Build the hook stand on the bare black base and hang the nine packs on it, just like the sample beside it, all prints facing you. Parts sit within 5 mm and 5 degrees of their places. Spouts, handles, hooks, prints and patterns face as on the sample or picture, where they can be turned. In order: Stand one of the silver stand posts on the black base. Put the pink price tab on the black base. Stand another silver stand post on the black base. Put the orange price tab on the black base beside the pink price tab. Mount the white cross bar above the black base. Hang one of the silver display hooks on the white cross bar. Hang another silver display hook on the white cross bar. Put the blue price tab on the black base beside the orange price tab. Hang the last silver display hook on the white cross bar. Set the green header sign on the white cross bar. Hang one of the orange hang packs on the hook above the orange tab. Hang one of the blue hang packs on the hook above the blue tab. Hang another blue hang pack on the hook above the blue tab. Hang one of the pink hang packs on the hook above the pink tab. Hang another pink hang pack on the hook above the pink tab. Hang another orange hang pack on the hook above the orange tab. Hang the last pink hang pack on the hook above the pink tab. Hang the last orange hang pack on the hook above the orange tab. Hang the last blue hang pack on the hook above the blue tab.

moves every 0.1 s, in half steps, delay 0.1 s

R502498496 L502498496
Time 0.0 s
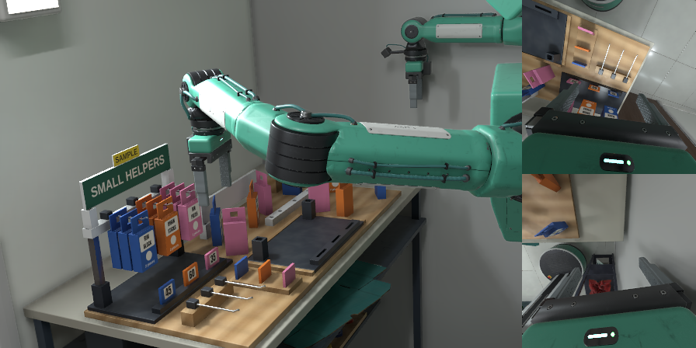C517 R608620783500600500532500595110e689566736 L467618595500600500467500406110e509573512

R502494496 L502494496
R502482496e497490503 L502484496e498486504
R503468497e497474503 L503470499e498472504
R503456497e497462503 L503458499e498460504
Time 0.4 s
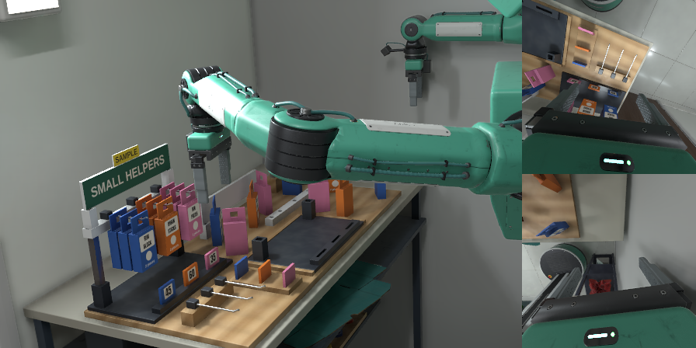C517 R608618783500600500532500595110e689566736 L467616595500600500467500406110e509572512

R502448496e494460504 L503448497e499454506
R501444498e494460504 L502444496e499454506
R502448496e496462505 L502450496e499456506
R502454496e497462503 L501456498e498458504
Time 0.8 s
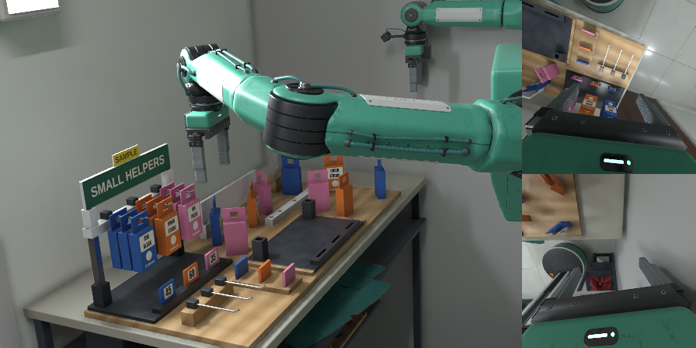C517 R608607783501600500532500595110e689556736 L467605595500600500467500406110e509562512

R502454496e497460503 L501454498e498458504
R501452498e497460503 L502454496e498456504
R502452496e497460503 L502454496e498456504
R502452496e497460503 L502454496e498456504
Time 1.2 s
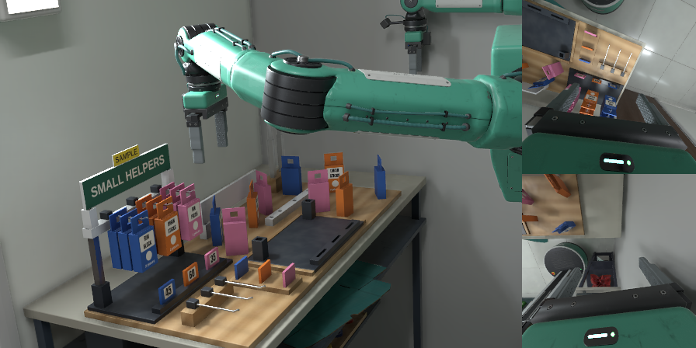C517 R608596783501600500532500595110e689544736 L467594595500600500467500406110e509550512

R502452496e497458503 L502454496e500456504
R503458497e497460503 L502458496e498458504
R503470497e497464503 L502470496e498466504
R502484496e496482505 Le498482504
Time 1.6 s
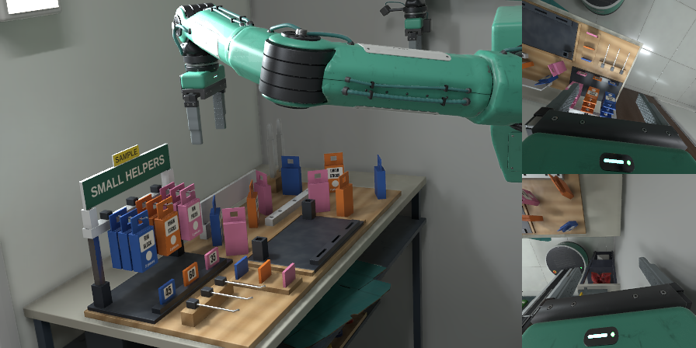C517 R608588783500600500532500595110e689537736 L467586595500600500467500406110e509543512

hold
L501498498
hold
hold
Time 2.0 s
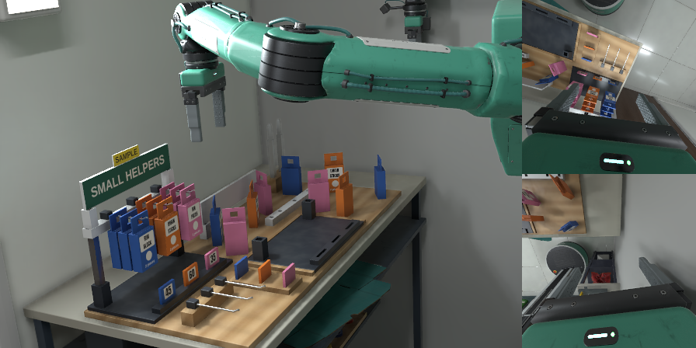C517 R608587783501600500532500595110e689534736 L467586595500600500467500406110e509541512

hold
R502498496
R501502494
R497508492499502502500
